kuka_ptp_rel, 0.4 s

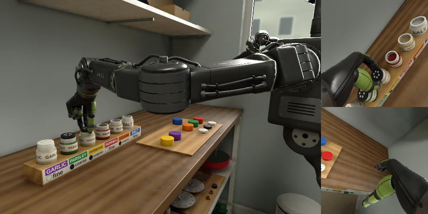R joints 87 78 -60 113 -101 85 -147, 453 -368 256, 0 -1 -100, 100 0 0, 96, tips 15 -12 123, 21 106 124, 4 106 125, -13 107 122, -28 104 102. L joints 69 71 -65 80 81 -57 1, 552 475 109, 1 1 -100, -100 10 -1, 37, tips 15 -19 125, 24 -71 125, 7 -71 126, -10 -42 56, -22 -42 51. Torso joints 421. Base. Camera -132 811 333, 69 -69 -21, -70 -71 2

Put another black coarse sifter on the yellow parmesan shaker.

L: PTP_REL {A1 0.69, A2 0.17, A3 0.37, A4 1.01, A5 -0.20, A6 -1.23, A7 0.61}
L: GRIP(63.5)
L: SET_thumb({thumb_x -0.2, thumb_y 11.5, thumb_z 0.1})
L: SET_index({index_x -0.3, index_y -14.5, index_z 0.1})
L: SET_middle({middle_x 0.1, middle_y -15.3, middle_z 0.1})
L: SET_ring({ring_x 0.5, ring_y 1.7, ring_z 4.2})
L: SET_little({little_x -0.5, little_y 0.1, little_z 3.3})
